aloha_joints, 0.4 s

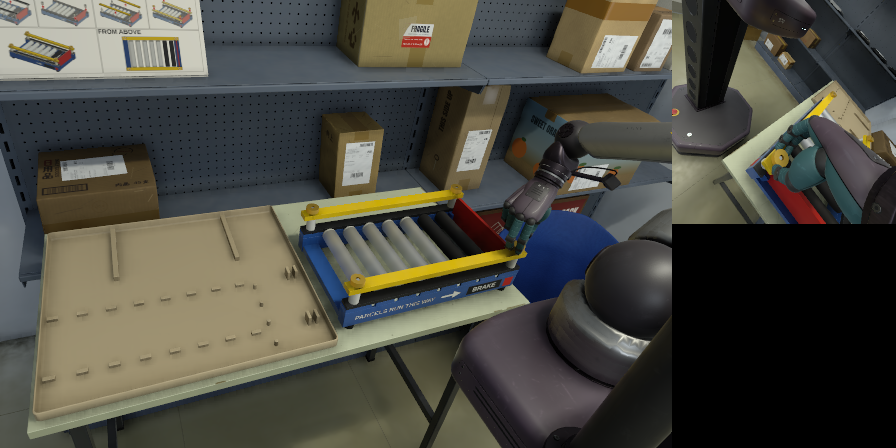R joints 79 68 65 94 147 -79 62, 382 -197 128, 0 -1 -100, -36 93 -1, 20, tips 15 30 124, 24 65 126, 7 65 126, -10 42 56, -22 42 51. Torso joints 671. Base. Camera -156 539 710, 71 -38 -59, -39 -91 13
[1.386, 1.195, 1.127, 1.638, 2.573, -1.385, 1.091, 0.20, 0.015, 0.030, 0.124, 0.024, 0.065, 0.126, 0.007, 0.065, 0.126, -0.010, 0.042, 0.056, -0.022, 0.042, 0.051, 0.671, 0.000, 0.000, 0.000]

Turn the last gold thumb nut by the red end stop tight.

[1.715, 1.133, 1.177, 1.951, 2.589, -0.735, 1.857, 0.05, 0.017, 0.044, 0.120, 0.023, 0.056, 0.123, 0.006, 0.058, 0.123, -0.011, 0.042, 0.056, -0.022, 0.042, 0.051, 0.671, 0.000, 0.000, 0.000]
